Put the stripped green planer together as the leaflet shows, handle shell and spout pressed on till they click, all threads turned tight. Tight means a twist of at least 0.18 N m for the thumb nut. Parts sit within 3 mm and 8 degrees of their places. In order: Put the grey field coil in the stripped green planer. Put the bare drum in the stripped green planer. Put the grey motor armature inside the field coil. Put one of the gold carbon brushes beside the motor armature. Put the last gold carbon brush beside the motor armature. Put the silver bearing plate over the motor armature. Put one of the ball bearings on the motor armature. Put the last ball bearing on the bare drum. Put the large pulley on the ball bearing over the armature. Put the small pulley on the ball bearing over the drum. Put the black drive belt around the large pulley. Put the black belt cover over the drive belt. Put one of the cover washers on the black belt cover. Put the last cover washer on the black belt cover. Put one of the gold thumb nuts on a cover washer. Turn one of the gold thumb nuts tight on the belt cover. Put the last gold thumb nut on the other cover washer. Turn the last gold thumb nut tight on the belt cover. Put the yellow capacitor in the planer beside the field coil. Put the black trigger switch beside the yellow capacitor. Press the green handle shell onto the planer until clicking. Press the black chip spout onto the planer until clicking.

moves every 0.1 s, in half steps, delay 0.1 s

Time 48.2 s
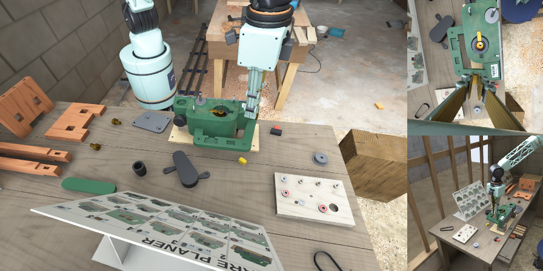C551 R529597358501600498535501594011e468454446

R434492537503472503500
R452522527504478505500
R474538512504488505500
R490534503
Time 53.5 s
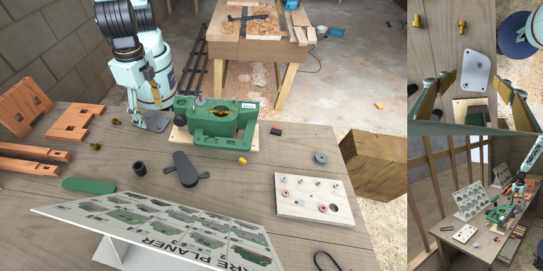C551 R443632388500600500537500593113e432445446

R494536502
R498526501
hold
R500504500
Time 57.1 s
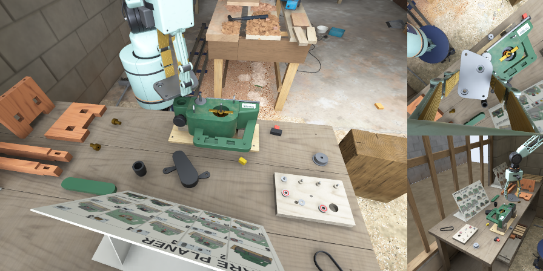C551 R481588377499600501545501411094e442438466

R576502477499566498500
R581500477499566496500
R582502475497564497500
R571512478497554497500
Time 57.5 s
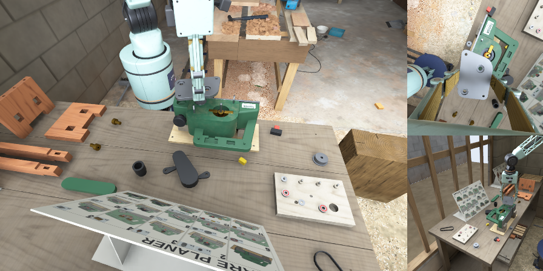C551 R496588373499600501505501400094e448441462

R556524485499542496500
R531532491499524496500
R511530496499510496500
R502518499
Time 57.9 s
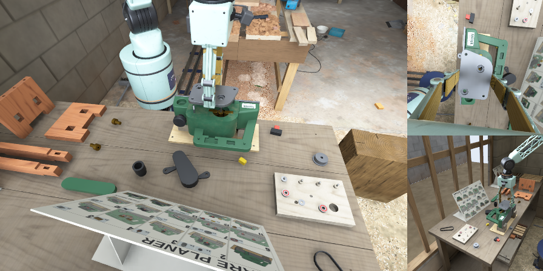C551 R505593370499600501479501402094e455445456

hold
hold
hold
R500504500
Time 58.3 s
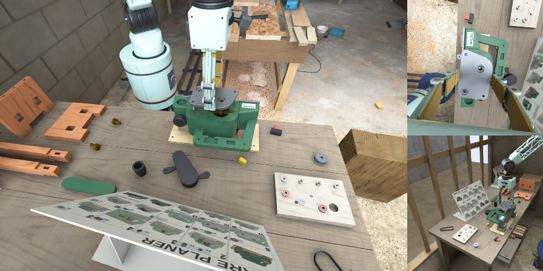C551 R505595370500600500478500402094e456445455

R500512500501500502500
R500516500
R500518500
R500526500
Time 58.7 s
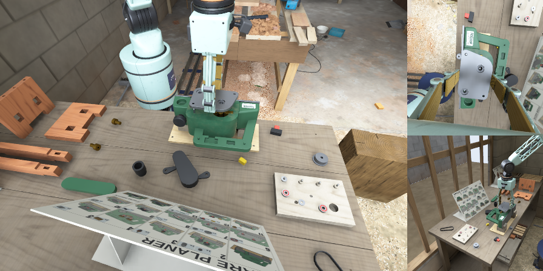C551 R505598370499600500478500402094e457446454

R500534500
R500532500
R501520502
R499510502
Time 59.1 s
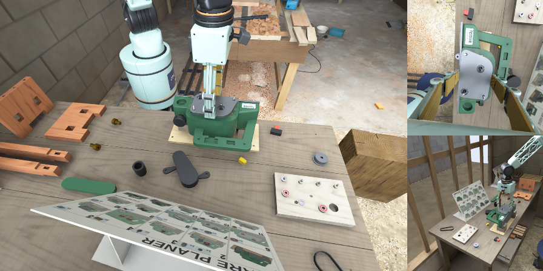C551 R505604370499600500478500402094e458448451

hold
R499500498
hold
hold
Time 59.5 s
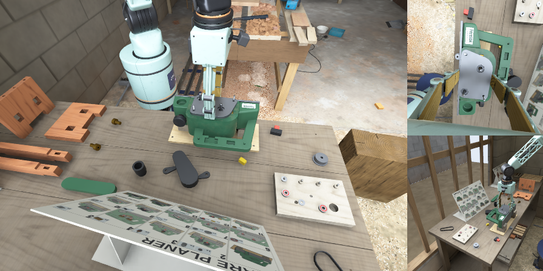C551 R505604370500600500478500402094e458448451

R500500500
R500502500500500500510
hold
hold
hold
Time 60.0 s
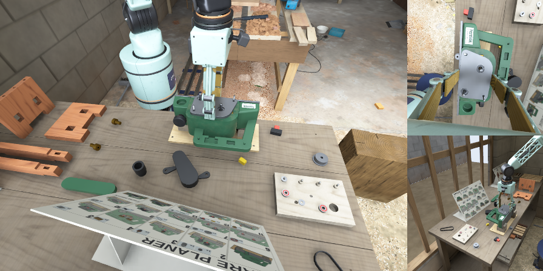C551 R505605370500600500478500402102e458448451

R500490500500500500460
R500472500500500500460
R505450494500496500460
R512432486500488500460
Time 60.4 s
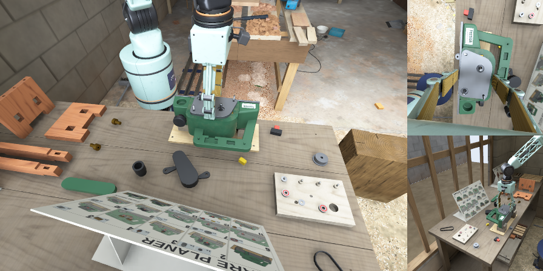C551 R505602370500600500478500402100e458448452

R530438462501480502460
R552464436501474502467
R568496414502468501500
R572514407500464500500
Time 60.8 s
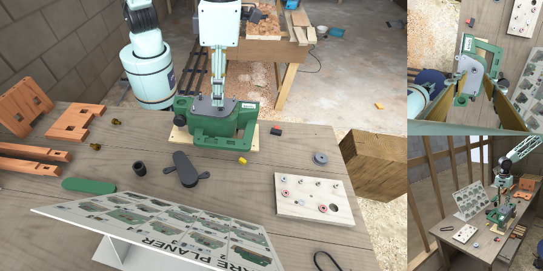C551 R511590363499600500491500400044e459448451

R571520405499460498500
R574524406498458499500
R572524407497458497500
R574522406497458497500
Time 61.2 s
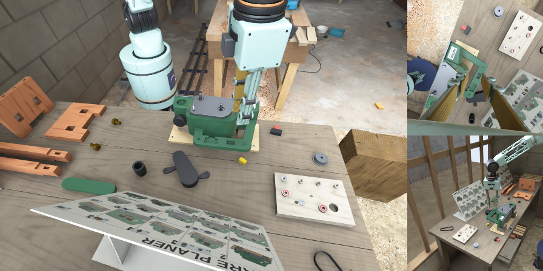C551 R526593344498600502518502402040e470461435

R572522407497458497500
R574526406497456497500
R572532409495458497500
R571544411495460497500
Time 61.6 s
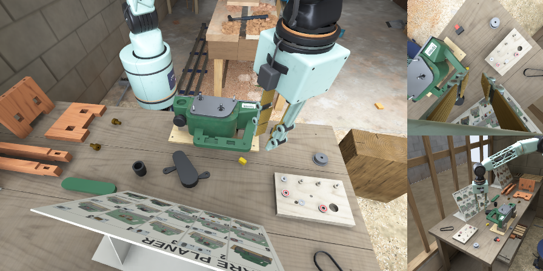C551 R542597324498600502550503413040e484484416

R564562422497462497500
R550582432496464495500
R537594449494470495500
R522592470494476495500
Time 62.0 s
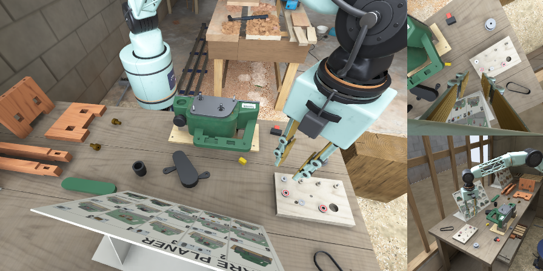C551 R553608310498600502569503427040e492501406

R512578486495484497500
R502556493
R501534498497496497500
hold
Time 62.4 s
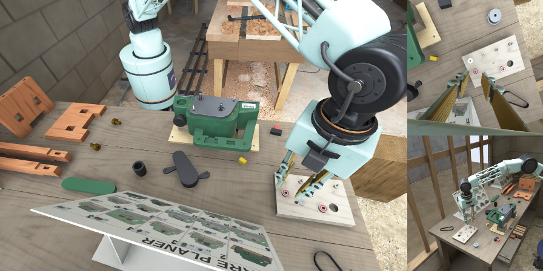C551 R556624306499600501577501436040e495510401

R500504500
hold
hold
hold
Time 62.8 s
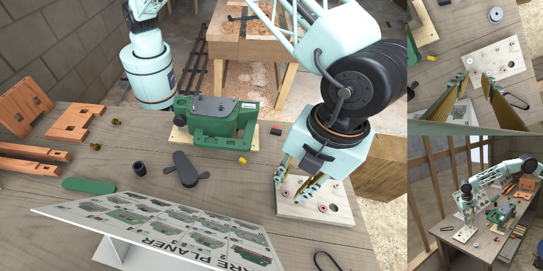C551 R556626306500600500578500437040e494509402

R503516503
R506534506
R506544506
R503538503
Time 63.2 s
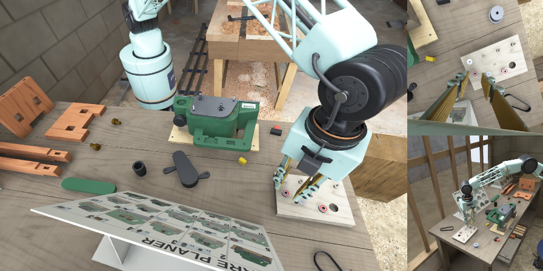C551 R557629307500600500578500437040e495510401

R501522502
hold
hold
hold
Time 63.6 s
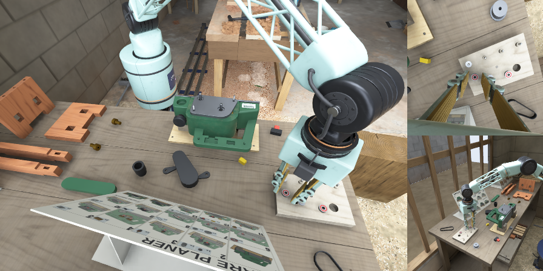C551 R557634307500600500578500437040e496511401

R500500500500500500460
hold
hold
hold
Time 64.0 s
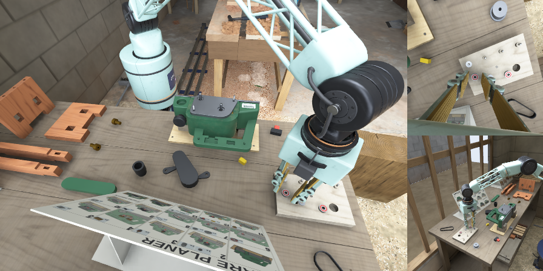C551 R557634307500600500578500437031e496511401

hold
hold
R500498500
R500484500
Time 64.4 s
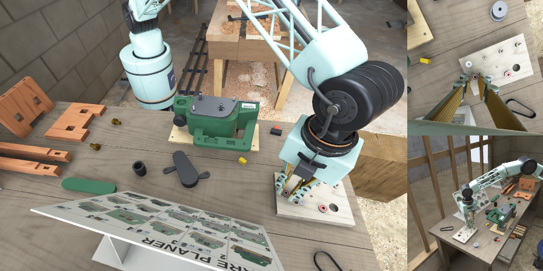C551 R557634307500600500578500437019e496511401

R497466503
R486448517
R473442535
R457440557
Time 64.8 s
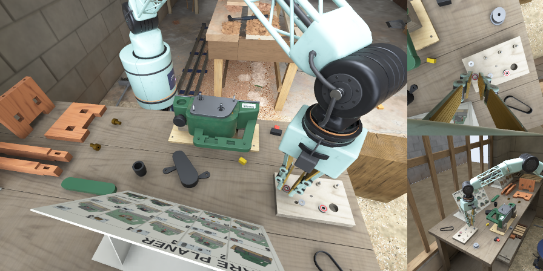C551 R555625311501600499578499437019e493503405

R444442571
R439446579
R439446579
R439448579
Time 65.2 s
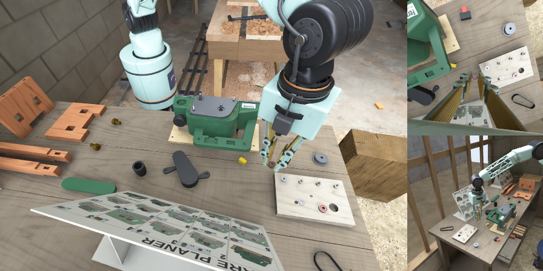C551 R543614326502600498578497437019e483481418

R439446579
R439448579
R439448579506500505500
R439448579
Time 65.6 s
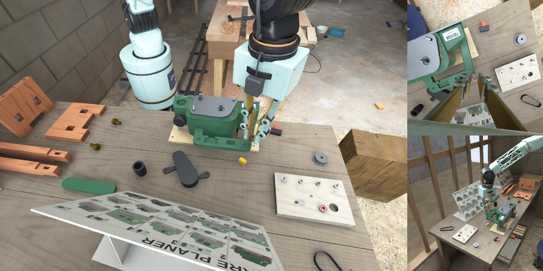C551 R530603342502600498578497437019e473464433

R441446579
R441448579
R442452576
R448466568
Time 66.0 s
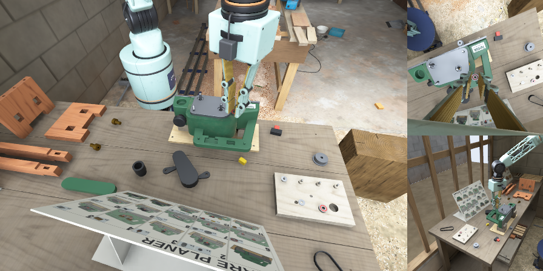C551 R518593358501600498578498437019e463451448

R458486555
R475510533
R489524512
R500520500
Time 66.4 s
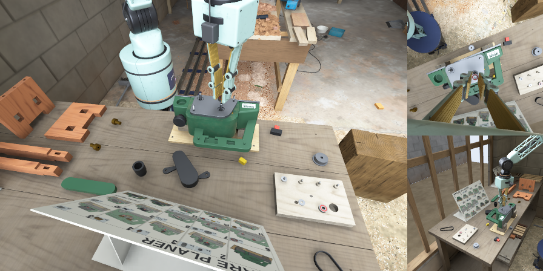C551 R511593366500600499578499437019e459447453

hold
hold
hold
R500506500
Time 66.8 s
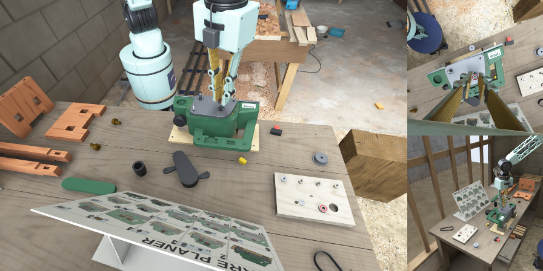C551 R512594366500600500578500437019e460448452

R500512500
R500516500
R500516500
R500518500
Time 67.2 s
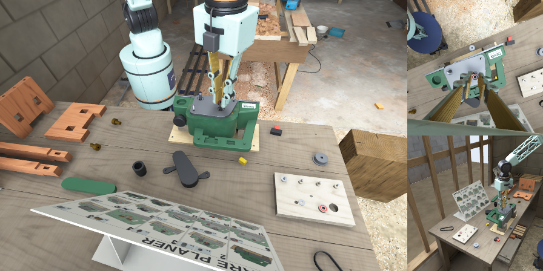C551 R512596366500600500578500437019e460449451

R499524498
R499524498
R500520500
R500510500
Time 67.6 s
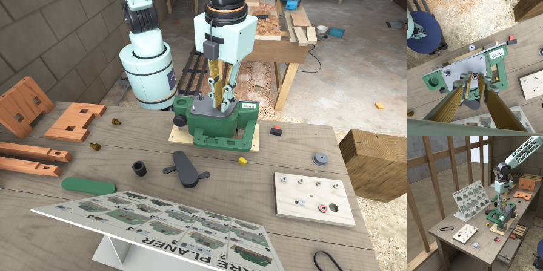C551 R512601366500600501578501437019e461450449

hold
hold
R500500500500500500511
hold
hold
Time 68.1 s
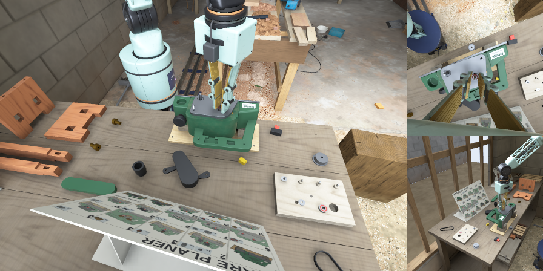C551 R512602366500600500578500437024e461450449

hold
R500496500500500500509
R500482500
R504464499
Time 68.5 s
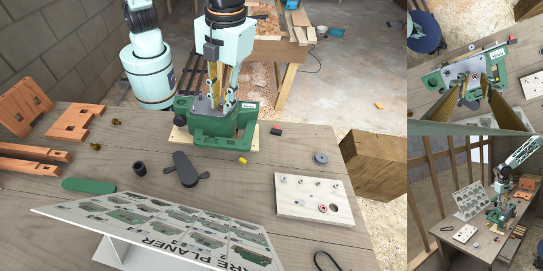C551 R512602366500600500578500437039e461450449

R513444488500498500500
R527440471498496501500
R549466447498492501500
R566502429498492501500
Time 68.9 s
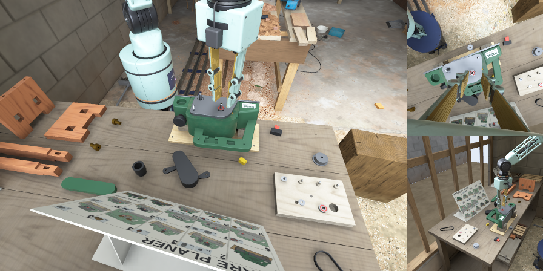C551 R515590362500600499579499439040e462450450

R577532418501490502500
R577538418498490501500
R577540418496488499500
R576540420494488500500
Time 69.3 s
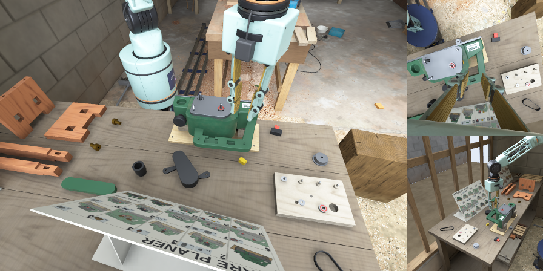C551 R530595346498600500583501444040e474463435

R577540418494488500500
R579540417493488498500
R577540418495488497500
R576540420493486498500
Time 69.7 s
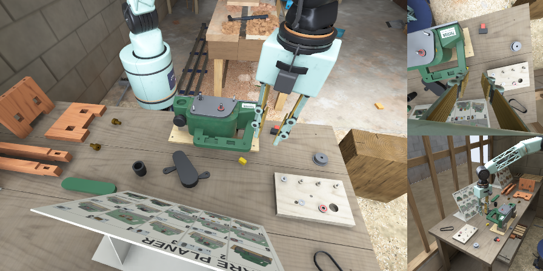C551 R544601332497600498587502451040e484476425

R577542418493486498500
R576540420493488498500
R574540421493490498500
R571540424493490498500
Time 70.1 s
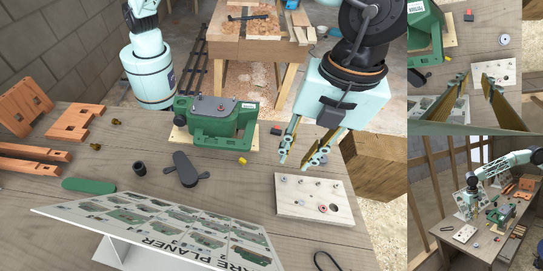C551 R559609316497600497591502459040e495496412

R565536432493492498500
R557532439495492497500
R551530447495494497500
R542536454496494499500
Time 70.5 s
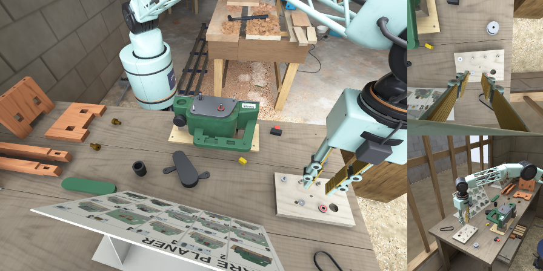C551 R572615302497600495593501464040e505521401

R536542462496496499500
R523544474
R511538488
R503524497
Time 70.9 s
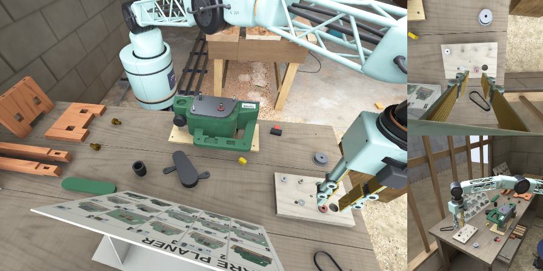C551 R579623295497600494594501467040e511546395

R501508498
hold
hold
R502518506
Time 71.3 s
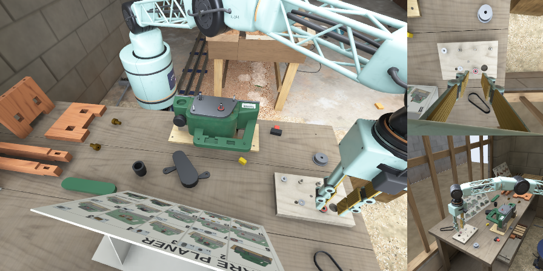C551 R579625294497600493594500467040e511545395

R505536511
R505544509
R503538503
R501522502
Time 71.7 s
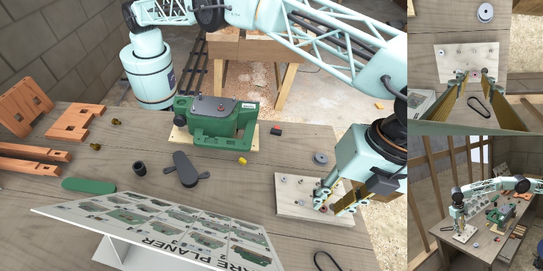C551 R580632296497600493594501467040e511542396

hold
hold
hold
R500500500500498500460
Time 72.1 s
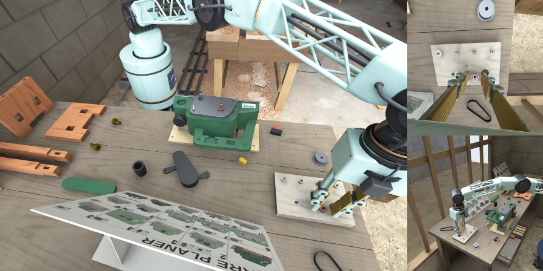C551 R580634296497600493594500467040e511542396

hold
hold
hold
hold
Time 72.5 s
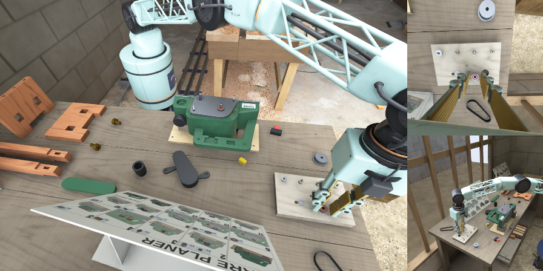C551 R580634296497600493595500468026e511541396

hold
R500498500
R500484500
R496466501
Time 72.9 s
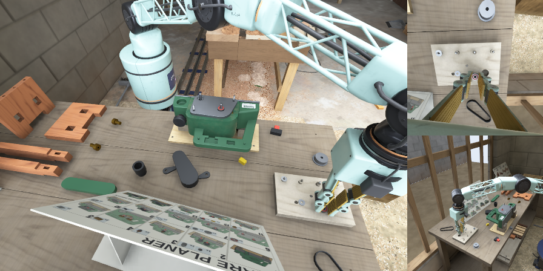C551 R580634296497600493595500468019e511541396

R484450515
R468446531
R453450546
R446460554
